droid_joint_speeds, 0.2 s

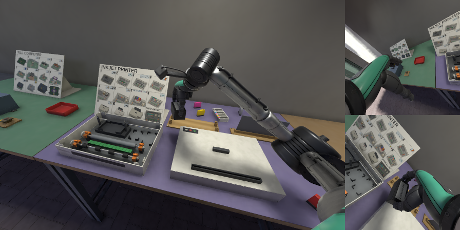R joints 73 48 -41 115 46 -98 52, 560 -205 197, 10 1 -99, 98 -14 10, 70, tips 15 5 124, 24 90 125, 6 90 125, -10 43 56, -22 42 51. L joints 78 70 -19 104 68 -88 20, 532 395 375, 34 1 -94, -94 -1 -34, 96, tips 15 12 123, 21 -106 124, 4 -106 125, -13 -107 122, -28 -104 102. Torso joints 197. Base. Camera 170 -31 440, 78 -30 -56, -32 -94 6

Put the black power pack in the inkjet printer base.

[0.27, -0.81, -0.52, -0.47, -0.66, -0.33, 0.61, 0.42, 0.000, 0.000, 0.000, 0.000, 0.000, 0.000, 0.000, 0.000, 0.000, 0.000, 0.000, 0.000, 0.000, 0.000, 0.000, -0.01, 0.00, 0.00, 0.00, 0.00, 0.01, 0.00, 0.00, 0.000, 0.000, 0.000, 0.000, 0.000, 0.000, 0.000, 0.000, 0.000, 0.000, 0.000, 0.000, 0.000, 0.000, 0.000, 0.002, 0.000, 0.000, 0.00]
